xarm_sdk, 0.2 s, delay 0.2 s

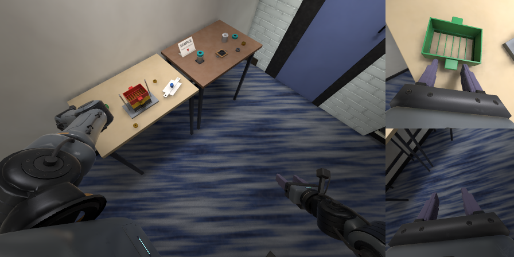R 528 -143 265, 44 38 -81, 66 -75 0, 54. L 93 842 33, 42 48 -77, 75 -66 0, 54. Base. Head 46 63. Camera 204 45 871, 32 33 -89, 72 -70 0
right.set_servo_cartesian([527.5, -142.8, 264.8, 180.0, -35.7, 41.3])
right.set_gripper_position(489)
left.set_servo_cartesian([93.1, 842.1, 32.5, 179.9, -40.1, 48.9])
left.set_gripper_position(489)
base.move(0.0, 0.0, 0.0)
head.move(45.7, 62.9)

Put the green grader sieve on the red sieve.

right.set_servo_cartesian([527.7, -142.6, 265.2, 180.0, -35.7, 41.3])
left.set_servo_cartesian([95.0, 843.2, 29.6, 180.0, -40.2, 49.0])
base.move(0.0, 0.2, 0.0)
